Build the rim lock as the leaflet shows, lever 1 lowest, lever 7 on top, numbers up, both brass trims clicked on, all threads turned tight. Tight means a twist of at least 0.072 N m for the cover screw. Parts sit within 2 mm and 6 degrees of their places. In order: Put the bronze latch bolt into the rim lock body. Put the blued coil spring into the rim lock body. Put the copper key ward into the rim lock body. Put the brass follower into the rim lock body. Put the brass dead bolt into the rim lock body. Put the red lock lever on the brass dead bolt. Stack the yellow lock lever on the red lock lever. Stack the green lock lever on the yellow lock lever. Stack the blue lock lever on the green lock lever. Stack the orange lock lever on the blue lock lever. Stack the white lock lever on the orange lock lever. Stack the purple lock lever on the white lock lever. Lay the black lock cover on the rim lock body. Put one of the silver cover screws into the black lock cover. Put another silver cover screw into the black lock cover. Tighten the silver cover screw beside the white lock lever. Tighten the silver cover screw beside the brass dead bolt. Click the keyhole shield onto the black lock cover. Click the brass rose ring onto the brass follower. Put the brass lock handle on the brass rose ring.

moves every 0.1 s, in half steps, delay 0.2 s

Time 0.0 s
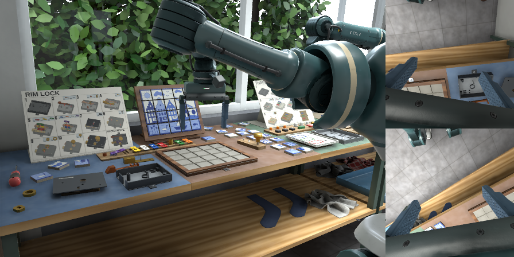C514 R594541493500600500402500481110e667497507 L510557472499600501402500481110e495493399

hold
L509494495500494500500
L522486491500486500500
L542472485500474500500
L559460479500462500500
L568454474499454498500
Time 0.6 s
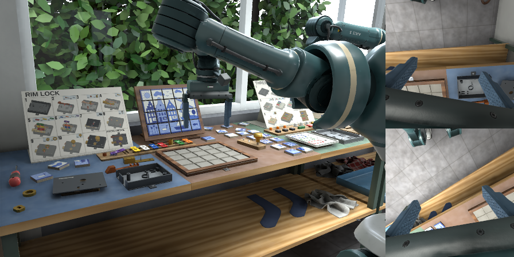C514 R594541493500600500402500481110e667497507 L515554470499600501404499471110e496490398

L571452473499452498500
L571452473499452498500
L571452473499452498500e540444486
L561460478499460498500
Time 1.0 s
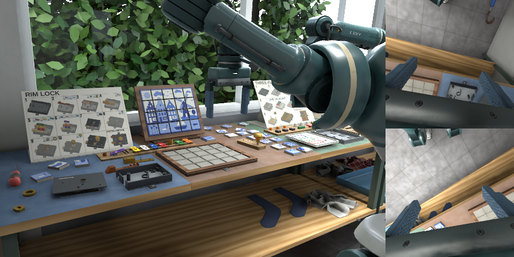C514 R594541493500600500402500481110e667497507 L532542463499600500423500436110e502480395

L544472484499472498500
L523484493499484498500
hold
hold
